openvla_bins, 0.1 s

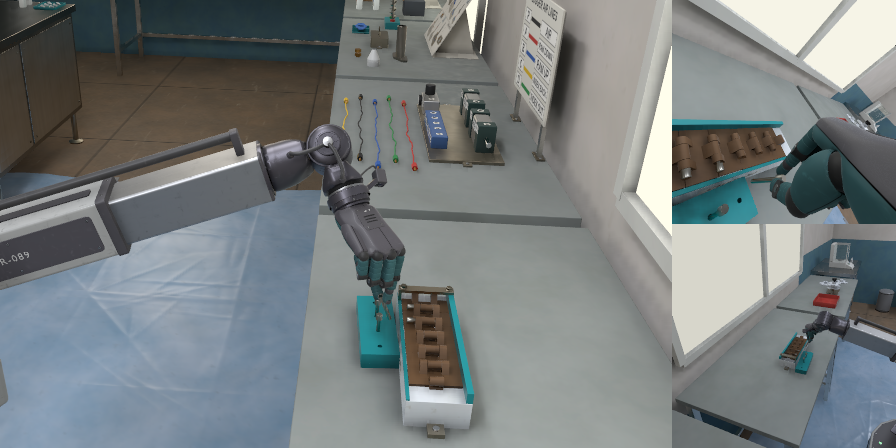R 68 104 1107, 0 95 32, 58 26 -77, 0, tips 15 41 122, 16 60 122, 7 33 71, -8 29 64, -17 31 57. Base. Camera 1583, 4 -90 -44

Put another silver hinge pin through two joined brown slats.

127 127 127 133 139 120 0 128 128 128 128 128 128 128 128 128 128 128 128 128 128 128 128 128 128
